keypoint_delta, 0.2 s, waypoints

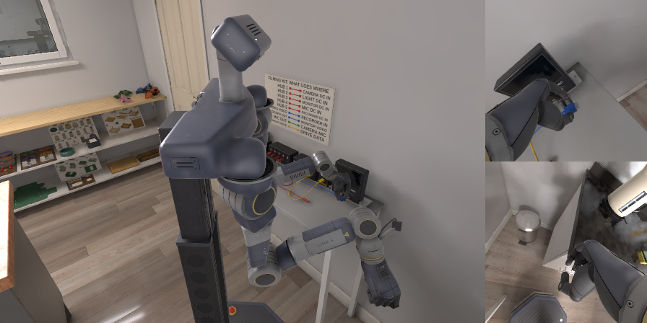R 342 725 485, -2 97 22, 39 21 -90, 6, tips 17 32 106, 18 62 108, 6 43 74, -10 40 66, -22 39 59. L 398 757 976, 4 100 -6, -85 0 -53, 14, tips 15 -33 124, 24 -61 125, 6 -62 125, -10 -42 57, -22 -41 52. Base. Camera 835, -2 49 87, 100 5 0

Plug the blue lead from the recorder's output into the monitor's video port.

R501500500501502496497500504t499500500i500500500m500500500r500500499l500500500 L499490498519499505488499500t504469486i497516494m499514493r500498499l500500499 B500500500
